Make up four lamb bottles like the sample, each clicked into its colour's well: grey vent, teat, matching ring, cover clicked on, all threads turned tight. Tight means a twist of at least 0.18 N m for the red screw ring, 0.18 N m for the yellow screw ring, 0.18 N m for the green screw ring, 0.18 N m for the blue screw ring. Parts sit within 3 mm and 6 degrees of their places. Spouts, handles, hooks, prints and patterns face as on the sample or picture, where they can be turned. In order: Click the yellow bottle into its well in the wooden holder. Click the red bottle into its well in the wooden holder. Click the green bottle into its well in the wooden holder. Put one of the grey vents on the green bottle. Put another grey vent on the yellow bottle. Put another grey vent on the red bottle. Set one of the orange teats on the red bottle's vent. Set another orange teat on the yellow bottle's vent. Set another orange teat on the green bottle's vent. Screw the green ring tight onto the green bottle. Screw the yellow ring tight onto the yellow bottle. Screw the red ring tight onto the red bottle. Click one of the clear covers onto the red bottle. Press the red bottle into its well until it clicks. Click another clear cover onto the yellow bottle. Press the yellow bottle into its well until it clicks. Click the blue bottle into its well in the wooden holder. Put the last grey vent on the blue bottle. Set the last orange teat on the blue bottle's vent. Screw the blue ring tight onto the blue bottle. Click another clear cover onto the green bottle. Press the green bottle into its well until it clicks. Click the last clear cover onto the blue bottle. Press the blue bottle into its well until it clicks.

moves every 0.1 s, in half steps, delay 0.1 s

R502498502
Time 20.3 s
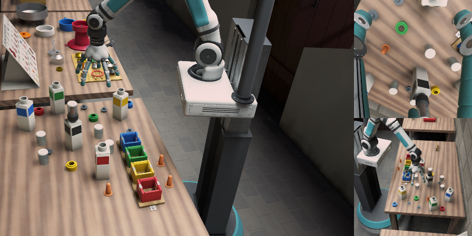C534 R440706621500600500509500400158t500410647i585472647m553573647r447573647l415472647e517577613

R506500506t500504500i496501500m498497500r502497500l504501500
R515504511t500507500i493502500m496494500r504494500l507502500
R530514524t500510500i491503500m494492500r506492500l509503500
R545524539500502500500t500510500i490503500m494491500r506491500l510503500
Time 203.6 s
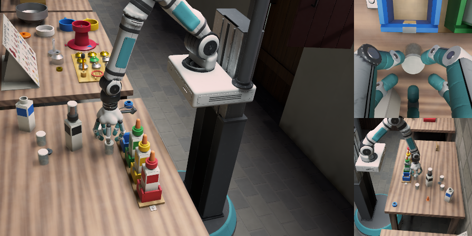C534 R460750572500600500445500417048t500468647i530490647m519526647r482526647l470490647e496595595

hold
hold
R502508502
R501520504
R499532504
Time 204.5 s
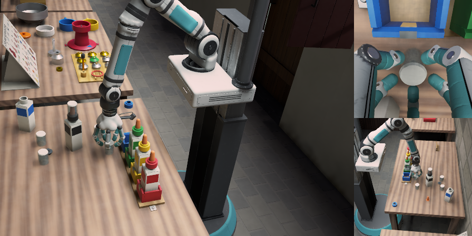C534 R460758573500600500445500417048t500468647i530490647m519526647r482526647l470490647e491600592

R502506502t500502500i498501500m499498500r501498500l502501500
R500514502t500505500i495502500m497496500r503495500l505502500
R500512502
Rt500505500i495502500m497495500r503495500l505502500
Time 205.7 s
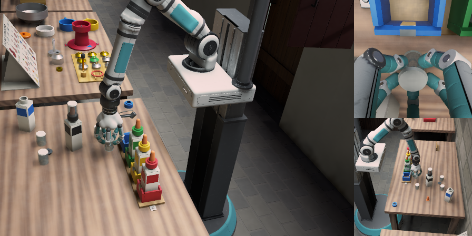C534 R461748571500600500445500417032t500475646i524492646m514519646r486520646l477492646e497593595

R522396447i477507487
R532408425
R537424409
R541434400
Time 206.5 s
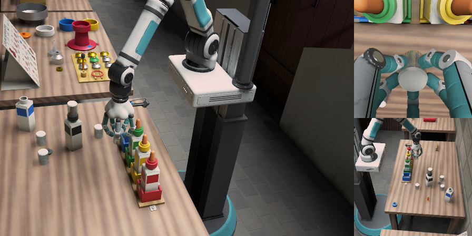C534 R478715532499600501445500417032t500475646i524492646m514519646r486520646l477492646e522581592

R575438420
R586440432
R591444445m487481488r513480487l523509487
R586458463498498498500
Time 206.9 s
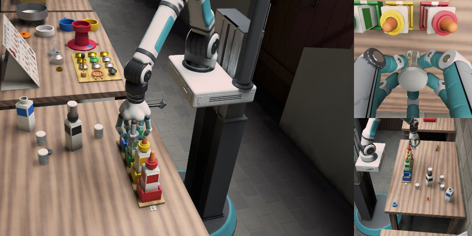C534 R493704518499600501445500417032t500475646i524492646m514519646r486520646l477492646e531579591

R572474474
R545496488
R521512496
R506512499
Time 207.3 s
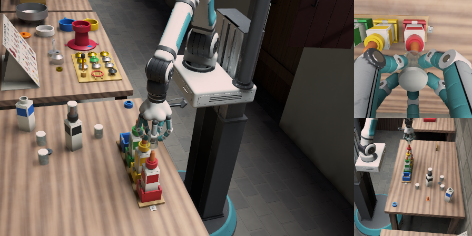C534 R507700513500600500445500416032t500475646i524492646m514519646r486520646l477492646e535578591

hold
hold
hold
R499510504
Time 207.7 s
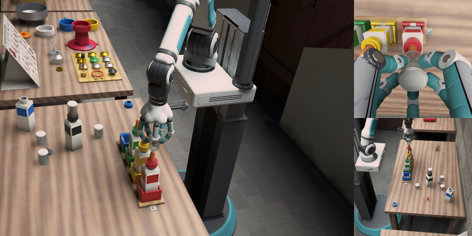C534 R507701512500600500445500416032t500475646i524492646m514519646r486520646l477492646e535578590

R499526504
R500544502
R500554502
R500548502
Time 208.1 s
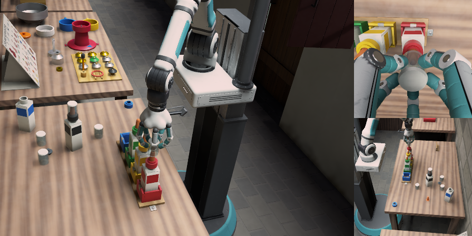C534 R507710512500600500445500416032t500475646i524492646m514519646r486520646l477492646e533581586

R500536502
R501530504
R501528504
R501530504
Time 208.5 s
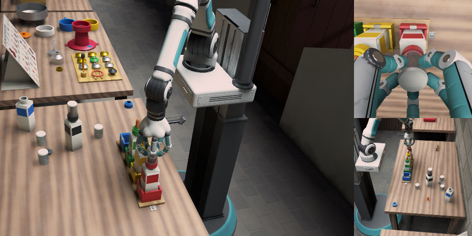C534 R506716512500600500445500416032t500475646i524492646m514519646r486519646l477492646e532583582

R502536502
R502536502
R499536504
hold
hold
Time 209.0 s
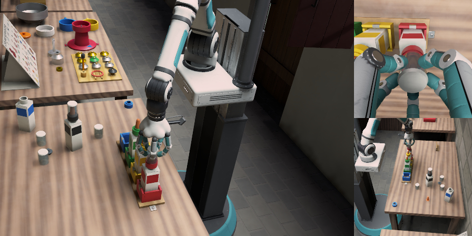C534 R506716512500600499445499416032t500475645i524492645m514519645r486519645l477492645e531584582

R501520504t500508497i488504495m493490495r507490495l512504495
R501508504t500501500i499500500m500499500r500499500l501500500
R501506504t500499500i501500500m501500500r499500500l500499500
hold
R501508504t500499500m500501500r500500499l500500499
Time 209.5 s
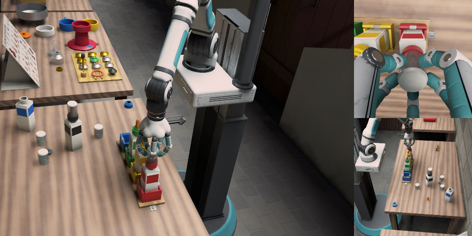C534 R506716512500600500445500416036t500473646i526492646m515520646r485521646l475491646e532584582

R499508504i501500500m500501500r500501500l500501500
R499518504t500497500i503499500m502503500r499502500l497500500
R501528504t500497499r498503500l497500500
R502532502r499502500
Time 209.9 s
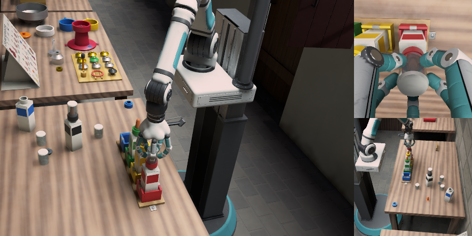C534 R506720512500600500445500416039t500471646i527492646m516522646r484522646l474491646e531585580

R502528502t500499500i501499500m502502500r498503500l498499500
R500524502t500499501i501499500m501502500l498499500
R502518502i501499501r498502501
R502508502t500499501i501499501m501502501l498500501
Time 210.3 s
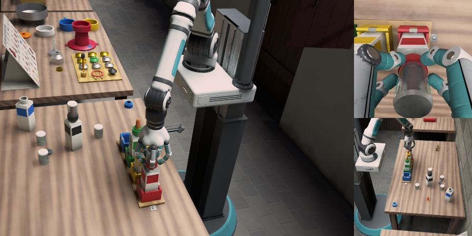C534 R506726512500600500445500416045t500469646i529491646m518524646r482525646l471490646e530588577

Ri501500501
Ri501500500
hold
Rt500501500i498501500m499498500r501498500l502501500
R500502502t500505500i496501500m497496500r503496500l505502500
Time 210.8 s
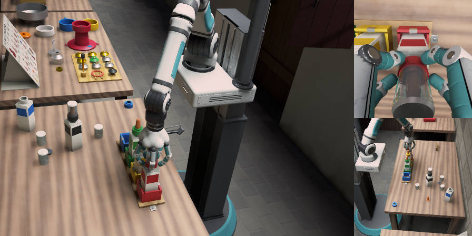C534 R506727512500600500445500416046t500469646i530490647m519525647r482525647l470490647e530588577

Rm496496500r503496500l505502500
R502502502t500505500i495501500m496496500r503496500l505502500
R502502502t500501500i499500500m499499500r501499500l502500500
Rt500507497i491503496m494491495r506492495l510503495
Rt500513493i483506491m489484490r512484490l519506490
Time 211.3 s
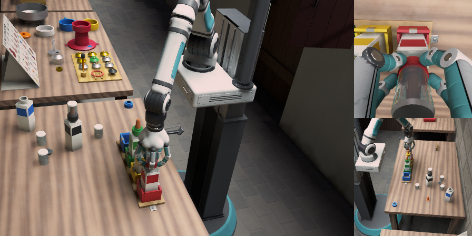C534 R506727512500600500445500416040t500472647i527491647m516522647r484522647l473492647e529588576

R502500502t500518491i477508487m485479486r515479486l525508486
R502494502r514480487l524507487
R502486502
R502480502
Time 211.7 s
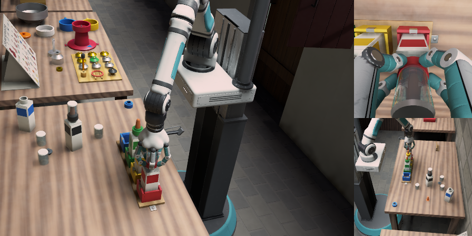C534 R506727512500600500445500416037t500473646i526492646m516521646r485521646l474492646e530588576

hold
hold
R500498502
hold
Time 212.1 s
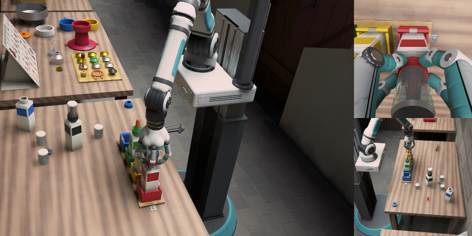C534 R507725512500600500445500416037t500473646i526492646m516521646r484521646l474492646e530587577

hold
R502506502
R502514502
R502520502
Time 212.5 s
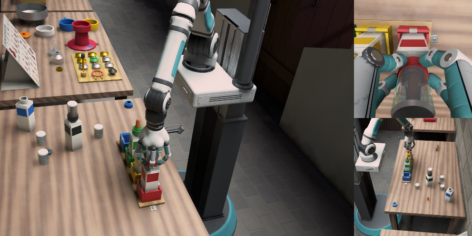C534 R506727512500600500445500416037t500473646i526492646m516521646r484521646l474492646e530588576

R500524502
R501528504
R499532504
R499534504
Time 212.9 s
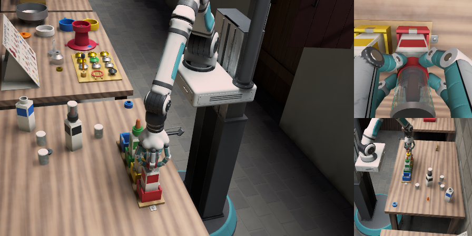C534 R506728512500600499445499416036t500472646i525491645m515521645r485521645l474492646e529589575

hold
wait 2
R501516504500504500500t500509496i489504495m493490495r507491495l512504495
R501504504t500501500i499500500m500499500r500499500l501500500
R499504504t500499500i501500500m500501500r500499500l500499500
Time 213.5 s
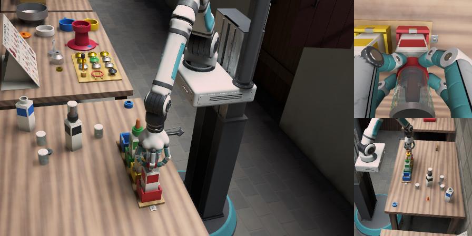C534 R506728512500600500444500417038t500471646i526490645m516521646r484521645l473492646e529589576

R499504504500502500500r499500500
R501506504t500500499m500501500l500500499
Rt500500499i500501500r499501500
Rt500496500i504499500m503504500r497504500l496499500
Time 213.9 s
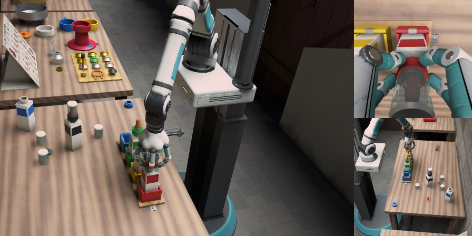C534 R506729512500600500443500418041t500470646i527490645m517522646r483522646l472491646e529589575

Rt500490500i510497500m507509500r494509500l490497500
R499488504500498500500i512497501m507510501r494510501l489496501
R499470504500496500500t500494500i507498501m505507501r496507501l493498501
R502440502m502503501
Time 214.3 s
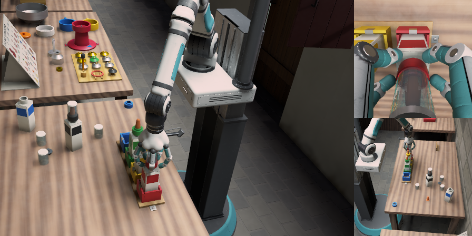C534 R506727512500600500444500417060t500461646i536488646m522530646r478530646l463488646e530587577

R502414502m500501500
R501396504
R497392506
R480414509t500501500
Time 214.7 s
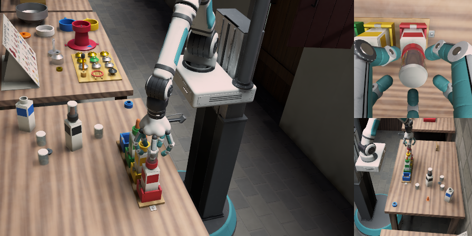C534 R506708513500600500445499417063t500460646i538488646m523532646r477532647l462488647e534579589

R461450515
R435492523500502500500
R413524529
R398544534500502500500
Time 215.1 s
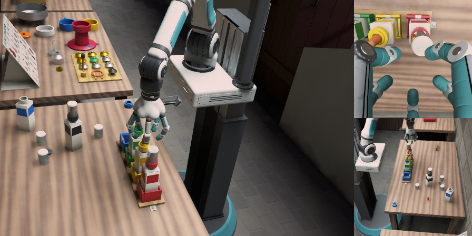C534 R493701517500600499444499417062t500461646i538488646m523532646r477532647l462488647e530579592

R391550539500504500500
R391552539
R391552539500502502500
R391552539500504502500
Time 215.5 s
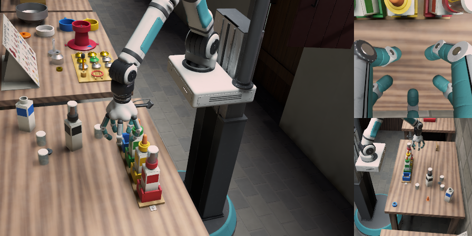C534 R472711524501600500443500418062t500461646i538488646m523532646r477532647l462488647e517585588

R391552539
R391552539502502502500
R391552539502504502500
R391550539500504502500
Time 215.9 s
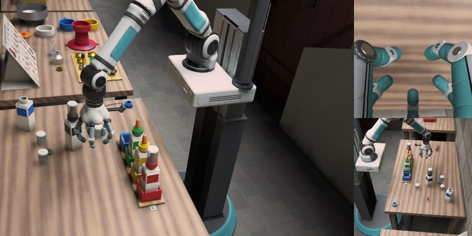C534 R444725533501600500440501420062t500461646i538488646m523532646r477532647l462488647e501596585

R391550539
R391550539500502502500
R392552537500504502500
R392552537500504502500
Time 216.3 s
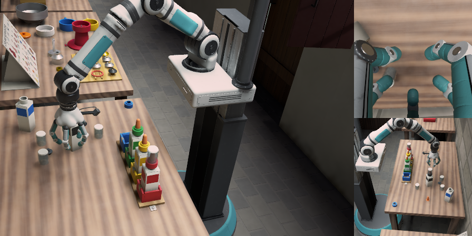C534 R423735540501600500439500421062t500461646i538488646m523532646r477532647l462488647e486611586

R396550538500504502500
R411546533
R433542524500502502500
R461536513
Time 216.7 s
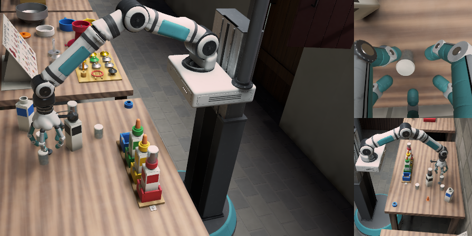C534 R401746548501600500437500422062t500461646i538488646m523532646r477532647l462488647e475628588

R487528506
R500514502
hold
hold
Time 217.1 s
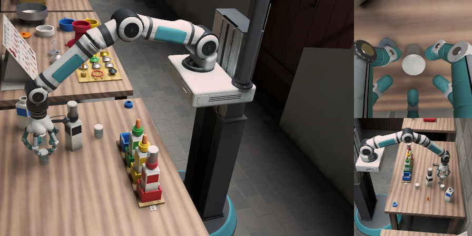C534 R398752548500600500437500423062t500461646i538488646m523532646r477532647l462488647e473632588

hold
R502506502t500503500i497501500m498497500r502497500l504501500
R502516502t500504500i496502500m497496500r503496500l505501500
R502528502t500504500
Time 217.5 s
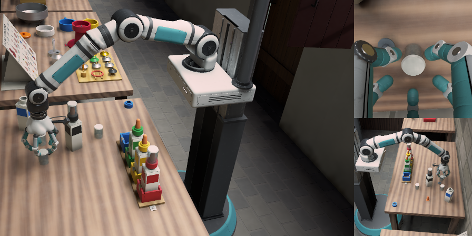C534 R398754548500600500437500423056t500464646i535489646m521529646r479529647l465489647e473633588

R502538502t500504500i496501500m497496500r503496500l505502500
R502542502t500504500i496501500m497496500r503496500l505502500
R502540502t500504500i496501500m497496500r503496500l505502500
R502532502t500504500i496501500m497496500r503496500l505502500
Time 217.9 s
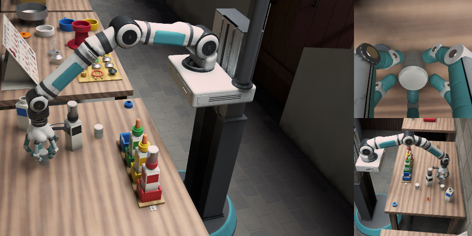C534 R398763548500600500437500423047t500468646i531490646m518526646r482525647l470490647e471640587

R502520500t500504500i496501500m497496500r503496500l505502500
R502508502t500504500i496501500m497496500r503496500l505502500
R502500502t500504500i496501500m497496500r503496500l505502500
Rt500504500i496502500m497496500r503496500l505501500
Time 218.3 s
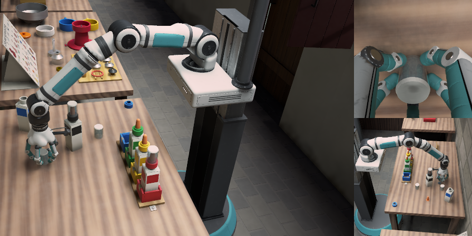C534 R398766548500600500437500423037t500473646i527491646m516522647r485521647l475492647e471643587

Rt500499501i496502501m500500499r503496500l501500500
R502496502t500499500i496502500m500500499r500500499
R502488502t500505498i495502498m495494497r504494497l508503497
R502472502t500512495i486505493m490486493r510487492l517506492
R506446501t500516492i480507488m486481488r514481488l523508487
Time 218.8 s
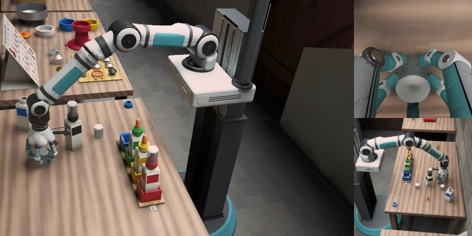C534 R398763548500600500437500423034t500474646i525492647m515521646r486520647l476493647e471640587

R514424501t500515493m487482489l522507488
R539412497m487482489l522506488
R568414494500498500500m487481488
R591426490t500515492i479508488m486480487r513481487l524506486
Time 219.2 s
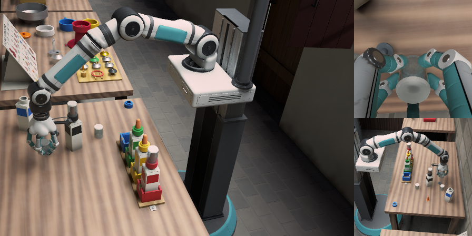C534 R406746547499600500437499422033t500474646i524492646m514520646r486519646l477493647e478621588

R604440488t500516492i478508487r514480486l525507486
R608448489500498498500
R608448489
R610448489
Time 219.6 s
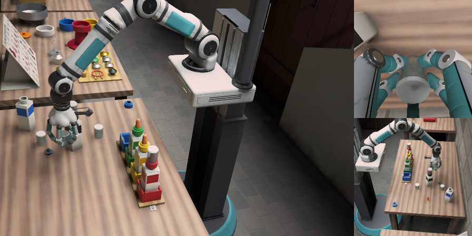C534 R426735545499600500438499422033t500475646i524492646m514520646r486519646l477493647e492602588

R610448487
R610448487500498498500
R608448487
R608448489
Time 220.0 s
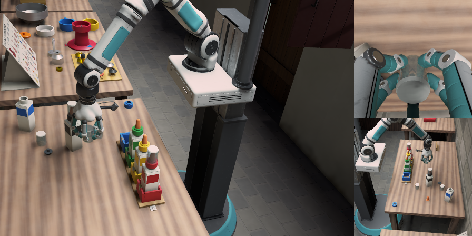C534 R450724542499600500439500421033t500475646i524492646m514520646r486519646l477493647e508588591

R610448489500498498500i479509488m486479487l525506486
R610448487
R608450487
R606450489
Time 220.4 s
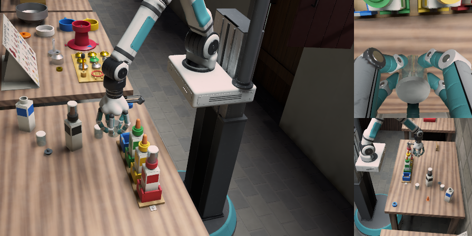C534 R474713539499600500439500420032t500474646i524492646m514520646r486519646l477493647e524579597

R599452490498498498500
R585464491
R567480492
R540500495
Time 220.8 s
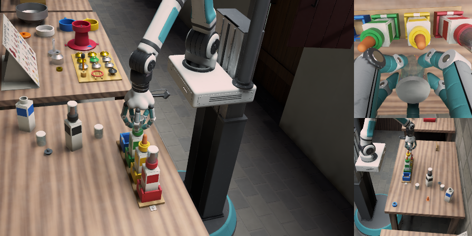C534 R496704536500600499440499420032t500474646i524492646m514520646r486519646l477493647e534574603

R518512499
R506510501500498500500
hold
hold
